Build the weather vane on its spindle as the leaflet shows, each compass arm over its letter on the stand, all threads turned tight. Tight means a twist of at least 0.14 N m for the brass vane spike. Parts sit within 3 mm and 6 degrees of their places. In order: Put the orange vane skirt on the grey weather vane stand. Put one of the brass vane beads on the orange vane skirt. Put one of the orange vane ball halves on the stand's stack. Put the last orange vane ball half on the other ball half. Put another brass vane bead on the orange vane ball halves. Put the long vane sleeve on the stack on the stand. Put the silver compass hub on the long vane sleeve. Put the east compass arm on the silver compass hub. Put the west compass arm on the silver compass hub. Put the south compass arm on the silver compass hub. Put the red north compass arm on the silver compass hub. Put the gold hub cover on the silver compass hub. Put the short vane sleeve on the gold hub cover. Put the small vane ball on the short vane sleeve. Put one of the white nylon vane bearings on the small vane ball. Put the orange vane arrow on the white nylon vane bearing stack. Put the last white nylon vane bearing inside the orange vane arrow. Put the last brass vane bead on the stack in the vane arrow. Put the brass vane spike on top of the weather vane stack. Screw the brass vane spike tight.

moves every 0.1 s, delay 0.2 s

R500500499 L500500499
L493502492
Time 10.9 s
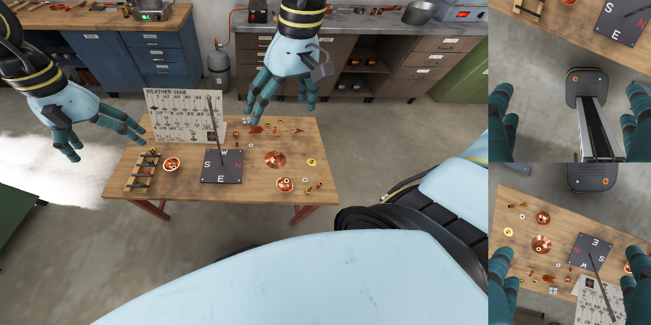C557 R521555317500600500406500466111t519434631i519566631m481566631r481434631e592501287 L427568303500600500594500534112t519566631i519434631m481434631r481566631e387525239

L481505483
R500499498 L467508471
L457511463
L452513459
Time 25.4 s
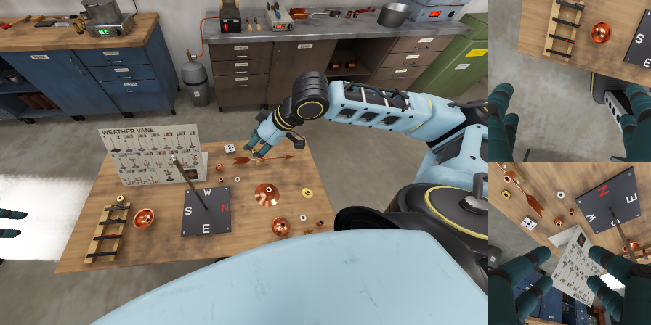C557 R512598325459589520457500410037t519473632i519527632m481527632r481473632e608554297 L372583257500600500594500534112t519566631i519434631m481434631r481566631e382551185

R528559493500504499500t500507498i500489498m500489498r500511498
R529559493500504499500t500497501i500502501m500502501r500498501
R529560493500504499500
R529560492500504500500
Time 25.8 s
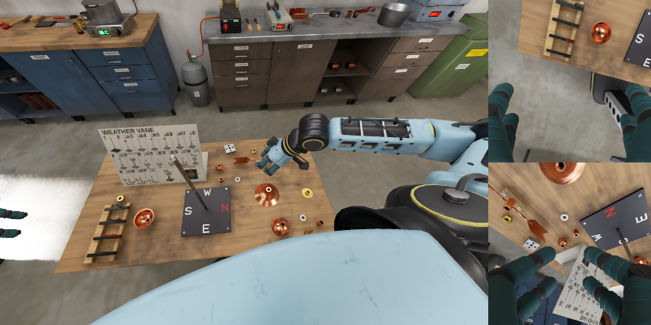C557 R522620323460589521453500412025t519479630i519521630m481521630r481479630e614555289 L372583258500600500594500534112t519566631i519434631m481434631r481566631e382551185

R529560492500503500500
R528560492500503499500
R528560492500503499500
R527558493500504499500
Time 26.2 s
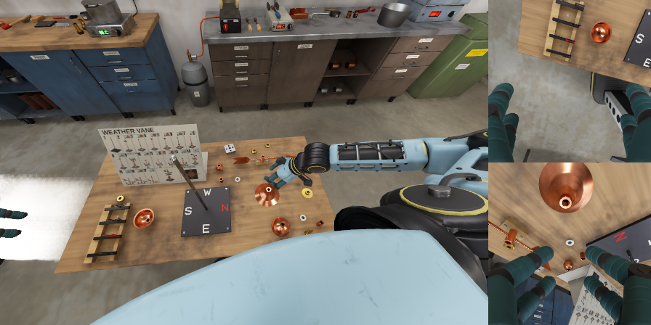C557 R532642320461589523449500414032t519476631i519524631m481524631r481476631e616556285 L372583258500600500594500534112t519566631i519434631m481434631r481566631e382551185

R524550494
R519538495500503499500
R511522496
R506510498
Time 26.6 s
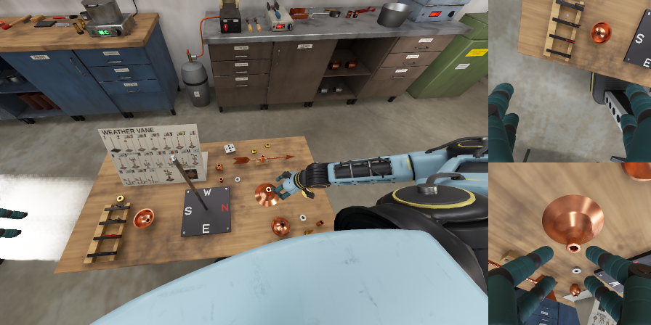C557 R540662318463590524446500416032t519476631i519524631m481524631r481476631e615562285 L372583258500600500594500534112t519566631i519434631m481434631r481566631e382551185

hold
R500500499500500500500
hold
R500499500
hold
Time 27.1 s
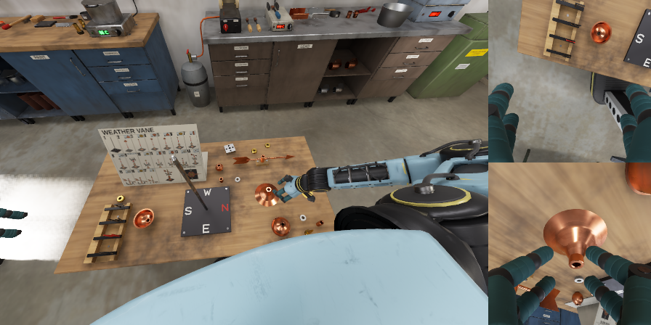C557 R543666318463590524445500416032t519476631i519524631m481524631r481476631e615564285 L372583258500600500594500534112t519566631i519434631m481434631r481566631e382551185

hold
R488504505505500507500
R476508511509500513500
R468512513511500517500
R469513512511500517500t500501500i500499500m500499500r500501500
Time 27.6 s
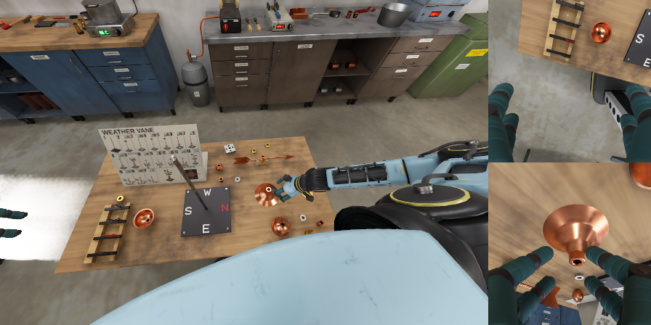C557 R540667319460587527445500416032t519476631i519524631m481524631r481476631e614565285 L372583258500600500594500534112t519566631i519434631m481434631r481566631e382551186

R477514508508500512500
R487514504505500507500
R495510501
hold
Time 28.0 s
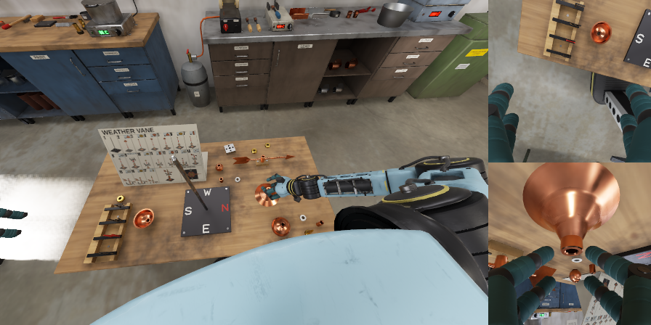C557 R530672323445576536445500416031t519477631i519524631m481524631r481476631e611575283 L372583258500600500594500534112t519566631i519434631m481434631r481566631e382551185

hold
Rt500506500i500495500m500495500r500506500
Rt500503500i500498500m500498500r500502500
Rt500505498i500493498m500493498r500507498
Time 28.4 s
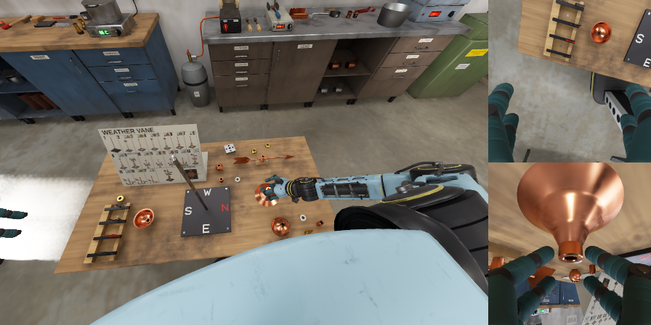C557 R529674324444574537445500416030t519477631i519523631m481523631r481477631e610579282 L372583258500600500594500534112t519566631i519434631m481434631r481566631e382551185

Rt500506500i500495500m500495500r500505500
Rt500505500i500499500
Rt500499501i500502501
Rm500497501r500504501
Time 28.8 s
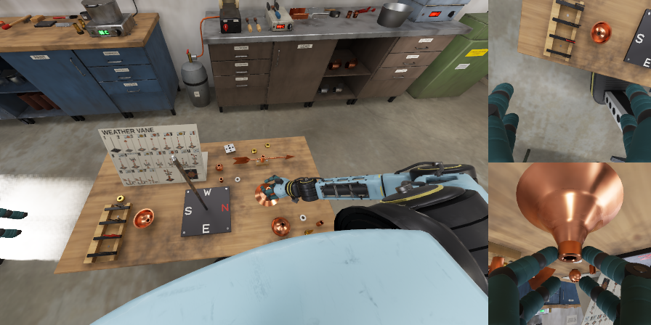C557 R529674324444574537445500416021t519482631i519520631m481517630r481483630e610579282 L372583258500600500594500534112t519566631i519434631m481434631r481566631e382551185

Rm500496500
Rt500505499i500496499m500498499r500502499
Rt500509498i500490497m500494497r500506497
Rt500509498i500489497m500493497r500507497
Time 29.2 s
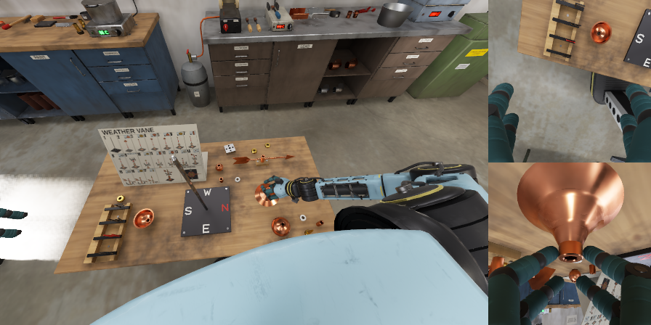C557 R529674324444574537445500416024t519481632i519521631m481514631r481487631e610579282 L372583258500600500594500534112t519566631i519434631m481434631r481566631e382551185

Rt500507498i500489497
hold
hold
R500486499i500490497
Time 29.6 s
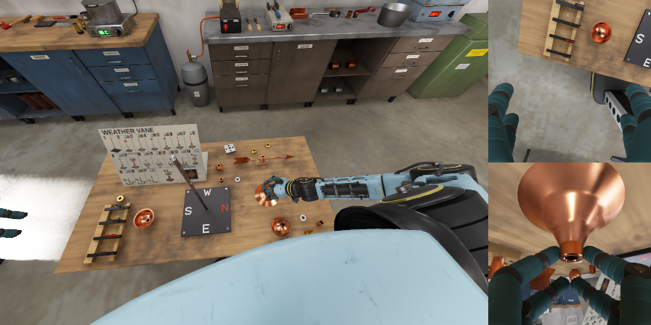C557 R529674324444574537445500416019t519484631i519520631m481508628r481493629e610579282 L372583258500600500594500534112t519566631i519434631m481434631r481566631e382551185

R499473499500499500500
R494460498500497500500
R488453496500494500500
R481448495500492500500
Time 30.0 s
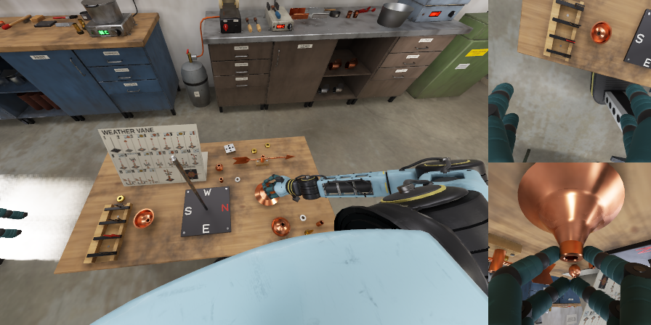C557 R528666323444574536446500416019t519484631i519520631m481508628r481493629e612573283 L372583258500600500594500534112t519566631i519434631m481434631r481566631e382551185

R476444494500490500500
R474443492500489500500
R473442492500488501500e501476507
R472442492499487501500
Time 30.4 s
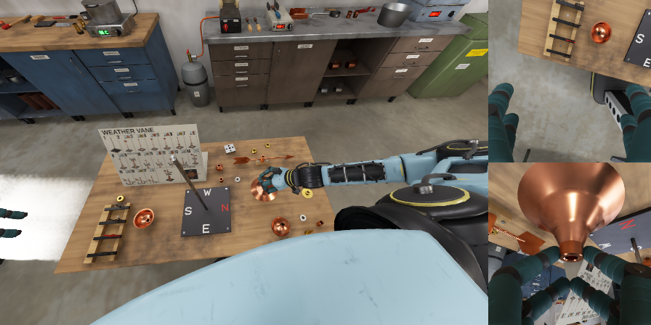C557 R522649322441575531454501411019t519484631i519520631m481508628r481493629e614565286 L372583258500600500594500534112t519566631i519434631m481434631r481566631e382551185

R472442492499487501500
R472442491500487500500
R472442491500487500500
R472441491500487501500
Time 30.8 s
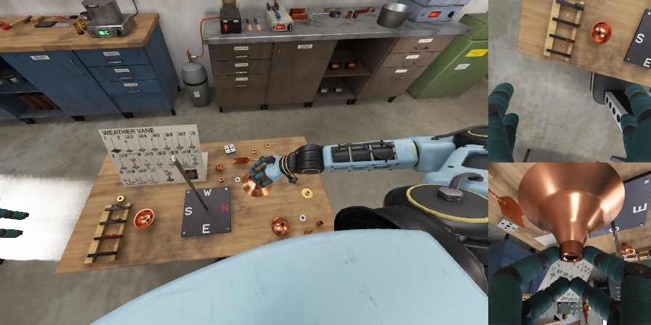C557 R512629319437575522467500405019t519484631i519520631m481508628r481493629e614558288 L372583258500600500594500534112t519566631i519434631m481434631r481566631e382551185

R472441492500487501500
R472441492500488501500
R472442492500488501500
R472442492500488501500
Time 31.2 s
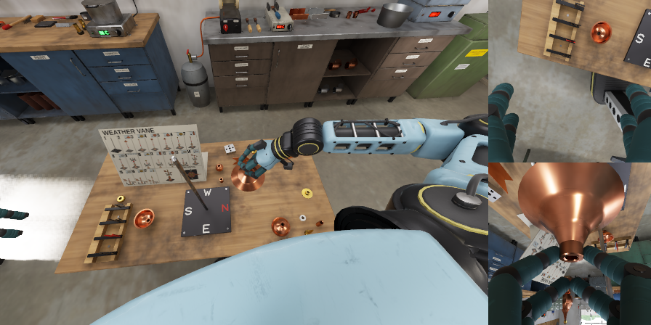C557 R502609316435575512482500402019t519484631i519520631m481508628r481493629e612555292 L372583258500600500594500534112t519566631i519434631m481434631r481566631e382551185

R473441492500488500500
R473441492500488500500
R473442492500488501500e468485528
R471443491500488501500
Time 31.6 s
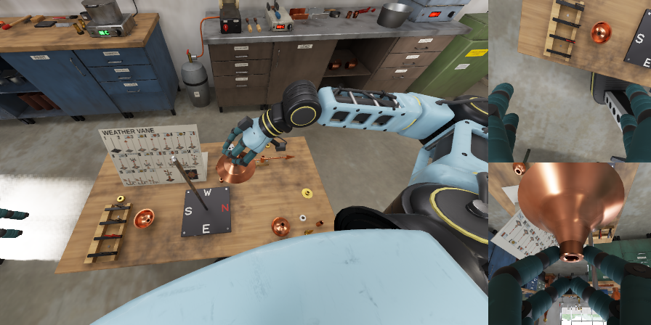C557 R492588313434575502497500400019t519484631i519520631m481508628r481493629e605553300 L372583257500600500594500534112t519566631i519434631m481434631r481566631e382551185

R469445490500487501500
R463451488500487501500
R456460486500488501500
R449473484500489501500e442485522
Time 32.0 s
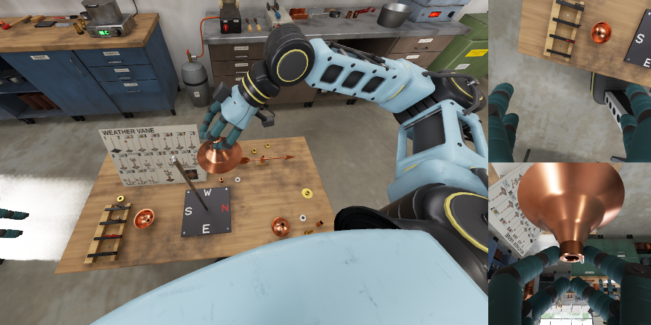C557 R481568310434575492512500401019t519484631i519520631m481508628r481493629e593548311 L372583257500600500594500534112t519566631i519434631m481434631r481566631e382551185

R447484483500490501500
R454494484500492501500
R465499488500495501500
R481501493
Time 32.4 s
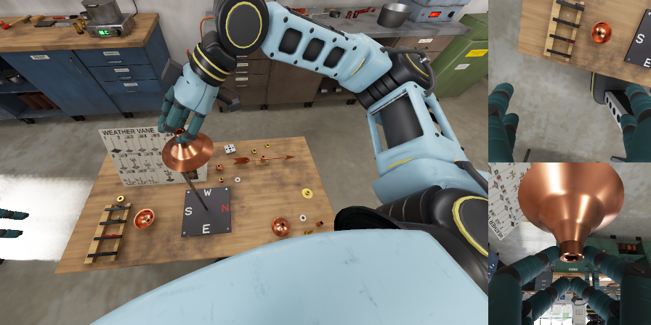C557 R463559305436575482526499403019t519484631i519520631m481508628r481493629e573543319 L372584257500600500594500534112t519566631i519434631m481434631r481566631e383551185

hold
hold
hold
hold
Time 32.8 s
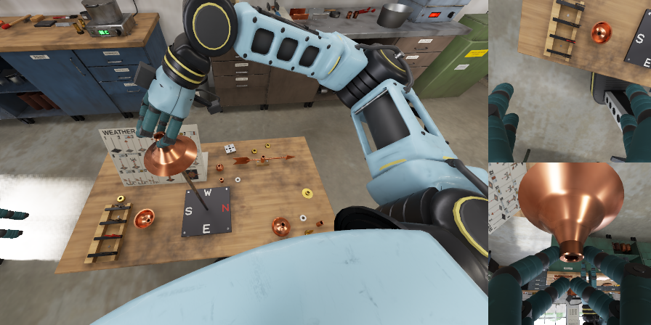C557 R456559302436575480529499404019t519484631i519520631m481508628r481493629e563542321 L372584257500600500594500534112t519566631i519434631m481434631r481566631e383551185

R502504499
R502508499
R502514499
R503519500
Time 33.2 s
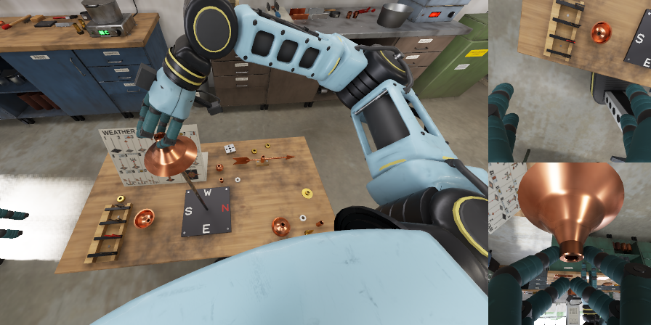C557 R456560302436574481529500404019t519484631i519520631m481508628r481493629e563543320 L372584257500600500594500534112t519566631i519434631m481434631r481566631e383551185

R502521500
R502522499
R502523499e503506500
R502524499e503508499
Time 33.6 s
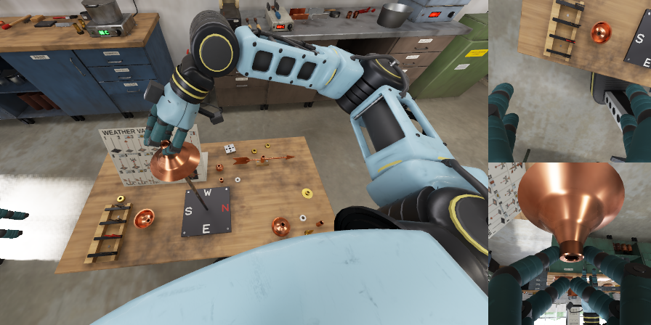C557 R456567302436574480529500404019t519484631i519520631m481508628r481493629e564546320 L372584257500600500594500534112t519566631i519434631m481434631r481566631e383551185

R502529499e504510499
R502535499e505515499
R502546500
R502554500
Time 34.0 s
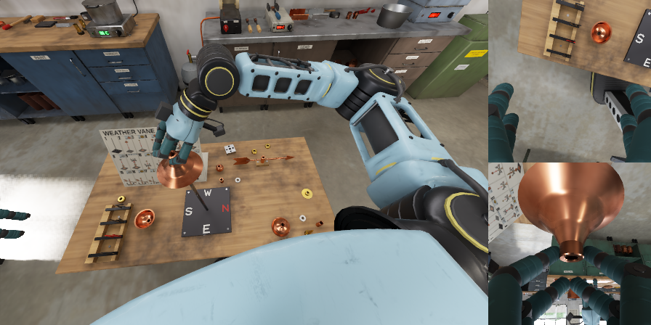C557 R456577302436574480529500404019t519484631i519520631m481508628r481493629e566550320 L372584257500600500594500534112t519566631i519434631m481434631r481566631e383551185

R502560500
R502562500501500500500
R502563500
R502562500
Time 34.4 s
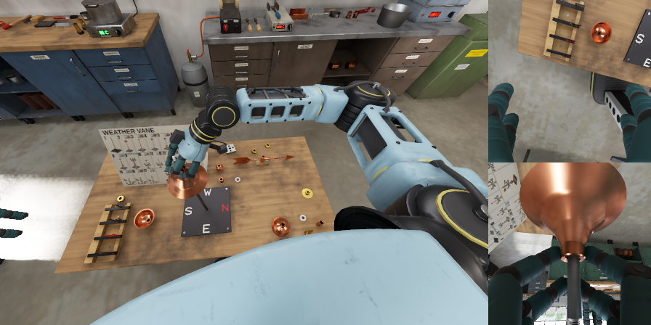C557 R456596302436574480529500404019t519486631i519521631m481508628r481493629e567558320 L372583257500600500594500534112t519566631i519434631m481434631r481566631e383551185

R502562500e498525493
R502562500e496524493
R502563500e494524492
R502563500
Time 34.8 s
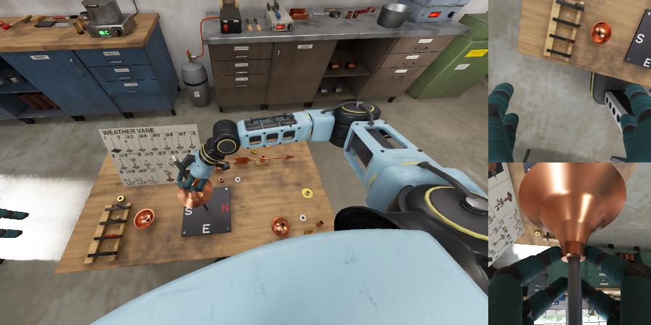C557 R456619302436574480529500404019t519486631i519521631m481508628r481493629e567568317 L372583257500600500594500534112t519566631i519434631m481434631r481566631e383551185

R502563500
R503563500
R502562500t500504499i500488496
R502561500
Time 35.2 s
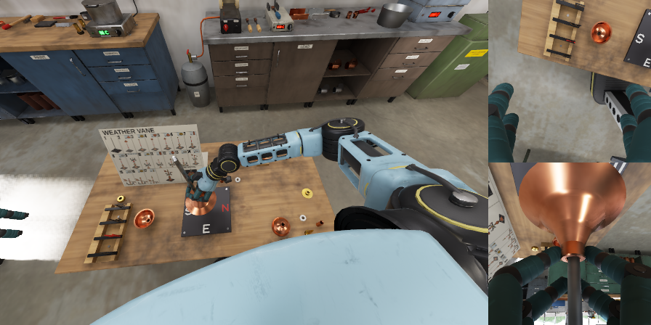C557 R456642302436574480529500404019t519486631i519521631m481508628r481493629e565577314 L372583257500600500594500534112t519566631i519434631m481434631r481566631e383551185

R502555500
R502548500
R502534501
R501521501t500503499i500491498
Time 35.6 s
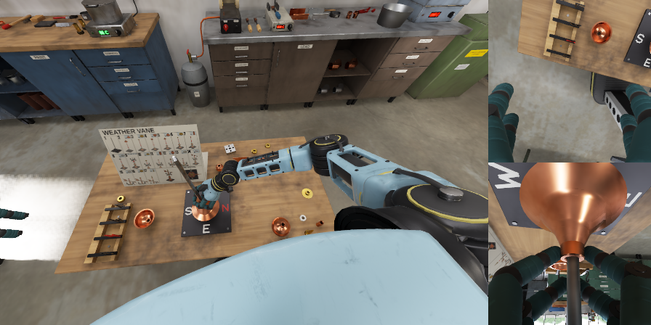C557 R456663302436574480529500404019t519485631i519521631m481508628r481493629e560587308 L372583257500600500594500534112t519566631i519434631m481434631r481566631e383551185

R501510501t500501499i500497499
Rt500499500i500501500m500501500r500499500
Rt500497500i500503500m500503500r500496500
Rt500495500i500505499m500506500r500494500
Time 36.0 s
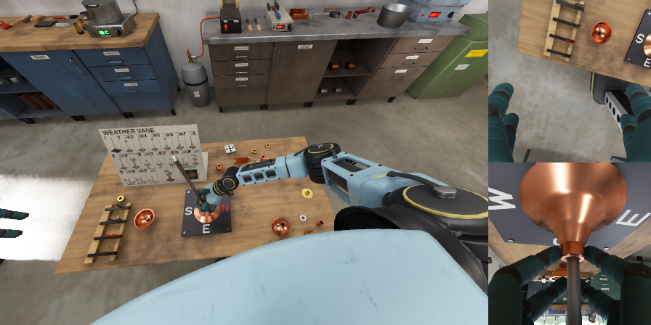C557 R456671302436574481529500404020t519485631i519521631m481508628r481493629e557592305 L372583257500600500594500534112t519566631i519434631m481434631r481566631e383551185

Rt500491500i500509500m500513502r500487502
Ri500507500m500513502r500487502
Ri500501500r500489502
Ri500496500m500506501r500493501
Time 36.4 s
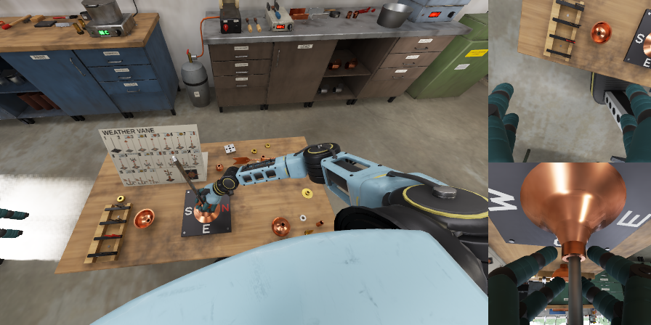C557 R456671303436574481529500404033t519478631i519527631m481515629r481485629e557592305 L372583257500600500594500534112t519566631i519434631m481434631r481566631e383551185

Rm500504501
hold
hold
R515493504t500495500i500504500m500506500r500494500
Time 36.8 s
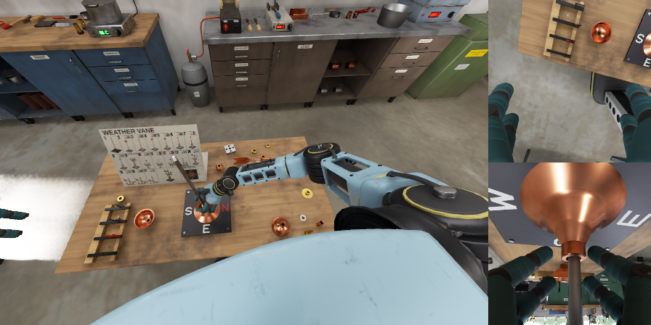C557 R456671303436574481529500404034t519475631i519526631m481523631r481477631e557591305 L372583257500600500594500534112t519566631i519434631m481434631r481566631e383551185

R528486508e527487509
R540479514500501500500m500505500
R543475518499502499500
R543472526500505498500
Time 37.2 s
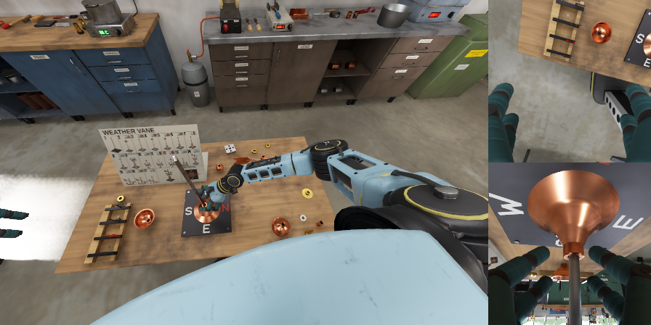C557 R462668305436575481529501404040t519471631i519528631m481528631r481472631e562590306 L372583257500600500594500534112t519566631i519434631m481434631r481566631e383551185

R541469534500508497500
R539467540500511497500
R538467542500513496500
R538467544500513496500
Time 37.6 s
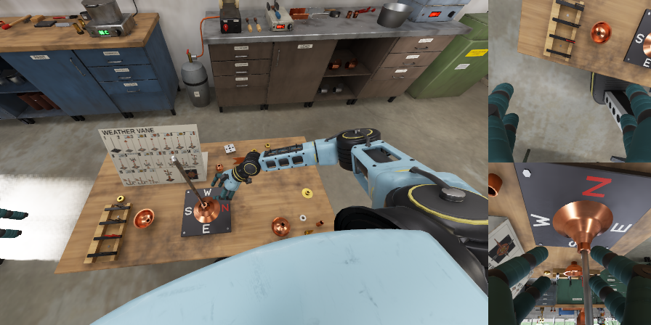C557 R476658315437576486521500402042t519470631i519529631m481529631r481471631e576581309 L372583257500600500594500534112t519566631i519434631m481434631r481566631e382551185

R538467545500513496500e527473498
R538467545500513496500
R537467544500513496500
R537467544500513496500
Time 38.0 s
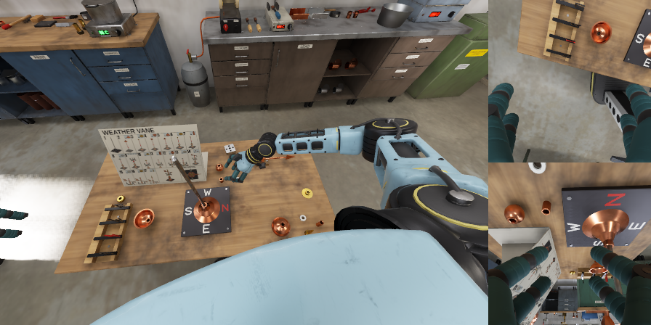C557 R490647331439579497505500400042t519470631i519529631m481529631r481471631e588573308 L372583257500600500594500534112t519566631i519434631m481434631r481566631e382551185

R537467544500513496500
R538467545500513496500
R538467544499513496500
R537467544499513495500
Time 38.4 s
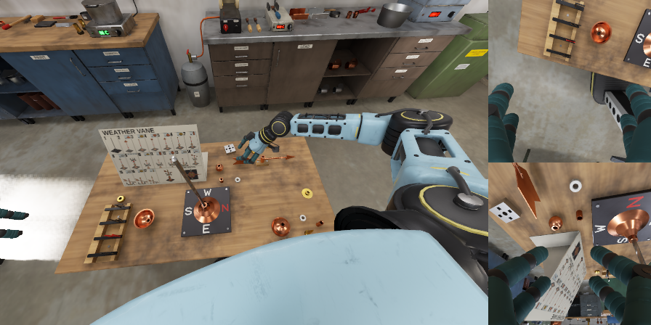C557 R503635347443582506489500401042t519470631i519529631m481529631r481471631e595565306 L372584257500600500594500534112t519566631i519434631m481434631r481566631e382551185

R537468544499514495500
R537468544499514496500e502485502
R537467544499513496500
R537467544499513496500
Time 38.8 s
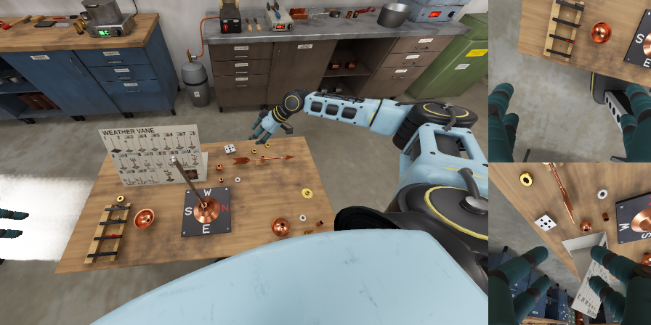C557 R516624364450585514473500404042t519470631i519529631m481529631r481471631e599560305 L372583257500600500594500534112t519566631i519434631m481434631r481566631e382551185

R537467544499513496500
R537468544499513496500
R535469542499513496500
R531473536499511496500
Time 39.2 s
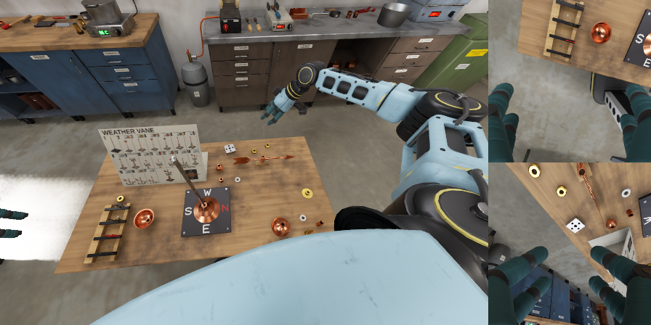C557 R529612380456588520457499410042t519470631i519529631m481529631r481471631e598555306 L372583257500600500594500534112t519566631i519434631m481434631r481566631e382551185

R524479528499509497500
R514487516
R506494506500503499500
hold
